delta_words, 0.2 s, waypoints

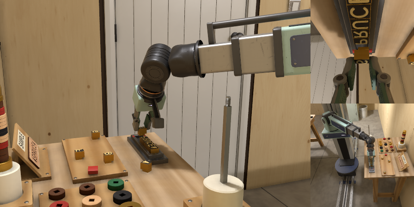R -36 294 933, -19 82 54, -94 0 -33, 21. Base. Camera 1140, 0 24 97, 100 0 0

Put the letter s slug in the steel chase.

R right 1 down 13 near 1 close 21 B500500500
